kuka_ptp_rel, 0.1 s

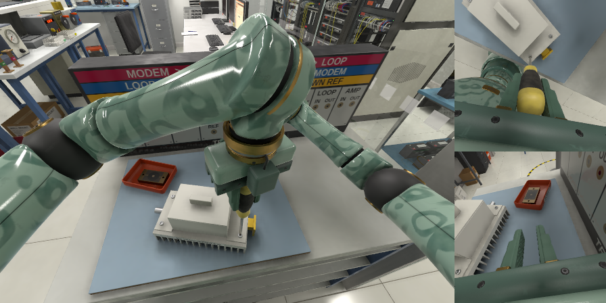R joints 64 26 -47 71 -98 90 86, 566 -56 127, -9 88 -46, 100 10 -1, 20. L joints 92 -3 -67 107 154 -152 -172, 326 -60 217, 0 0 -100, 27 -96 0, 29. Torso joints 304. Base. Head -7 44. Camera 161 -10 493, 71 -9 -70, -12 -99 0

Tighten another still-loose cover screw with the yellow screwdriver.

R: PTP_REL {A1 0.03, A2 -0.04, A3 -0.02, A4 -0.11, A5 0.00, A6 0.02, A7 -0.06}
L: PTP_REL {A1 1.57, A2 0.78, A3 -1.12, A4 0.05, A5 -1.84, A6 3.89, A7 6.15}
L: GRIP(0.0)
